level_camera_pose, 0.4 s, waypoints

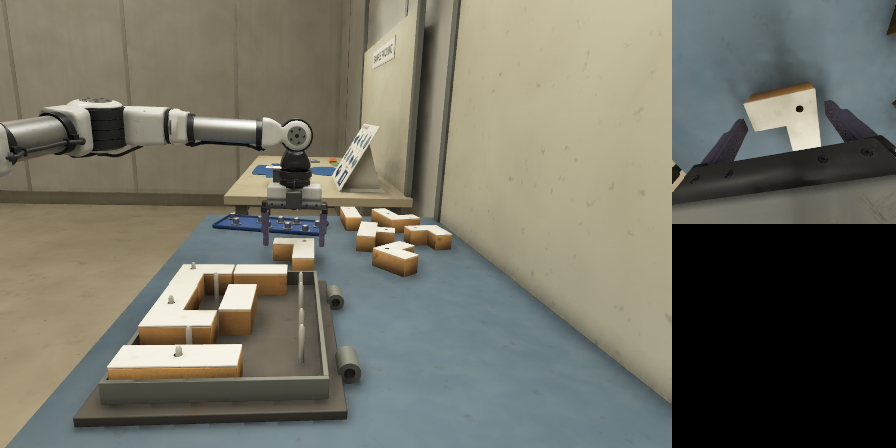R -82 271 905, -1 100 0, 100 1 6, 108. Base. Camera 316, 1 25 97, 100 -3 0
R480568476499600500600501506108 B500500500

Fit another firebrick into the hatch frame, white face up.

R480569476500600500600500506078
